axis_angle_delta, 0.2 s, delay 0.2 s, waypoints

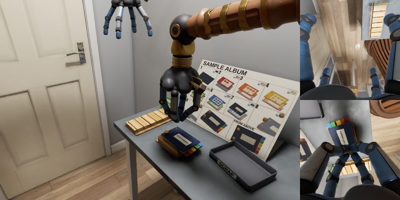R 528 160 158, 0 -1 -100, -49 87 0, 10, tips 0 -13 177, 15 -1 177, 0 17 178, -15 -1 178. L 589 583 392, -1 0 -100, 64 -77 0, 195, tips 0 110 179, 110 0 179, 0 -110 179, -110 0 179. Base. Camera 122 -224 496, 53 72 -45, 80 -60 0

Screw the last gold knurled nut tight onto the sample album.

right position: 3.5 4.5 0.4; rotation: 0.02 -0.03 1.00 16.2; gripper: 0.0; thumb: 0.0 1.9 -1.3; index: -2.9 0.2 -2.0; middle: 0.0 -3.1 -2.2; ring: 2.9 0.3 -2.1
left position: 0.0 0.0 0.0; rotation: 0.90 -0.09 -0.43 0.3
base: 0.0 0.0 0.0
